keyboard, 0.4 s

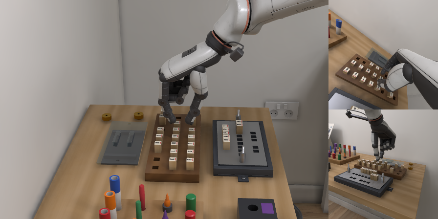R 31 550 1072, -3 100 1, -99 -3 10, 8, tips 21 45 177, 22 87 178, 9 62 104, -14 57 93, -30 55 83. Base. Camera 642, -1 44 90, 100 2 0

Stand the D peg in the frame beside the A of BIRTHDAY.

> a45 f25 s10 i1 index 1 0 0 middle -1 0 1 little 0 1 1
